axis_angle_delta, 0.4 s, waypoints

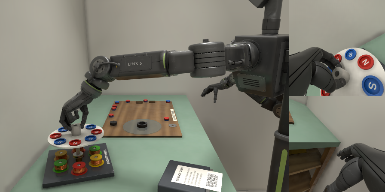R 430 -146 13, 20 29 -93, 98 -5 20, 81, tips 13 -10 103, 18 89 104, 3 90 105, -11 90 102, -24 88 86. L 264 769 136, 0 -1 -100, -42 -91 0, 21, tips 12 -24 104, 20 -56 105, 5 -57 105, -8 -36 47, -18 -35 43. Base. Camera -411 1044 430, 75 -61 -27, -63 -77 -1

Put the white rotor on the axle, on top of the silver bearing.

right position: 0.0 0.0 0.0
left position: -0.1 0.2 -0.4; rotation: 0.80 0.06 0.59 0.3; gripper: 0.6; thumb: 0.3 -2.7 -1.1; index: -0.2 1.4 -0.5; middle: 0.0 1.4 -0.6; ring: 0.0 0.1 0.0; little: 0.0 0.0 0.0
base: 0.0 0.0 0.0
